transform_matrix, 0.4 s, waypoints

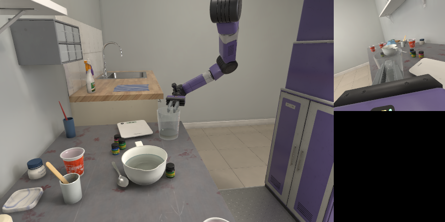R 535 -103 124, 35 92 -18, 94 -35 0, 22. Camera 686 922 457, -11 -94 -31, -99 12 -1
matrix: 0.065 0.936 0.345 0.535 0.169 -0.351 0.921 -0.103 0.983 -0.001 -0.181 0.124; gripper: 0.022

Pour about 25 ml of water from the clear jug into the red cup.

matrix: 0.061 0.943 0.328 0.537 0.164 -0.334 0.928 -0.088 0.985 -0.003 -0.175 0.173; gripper: 0.000
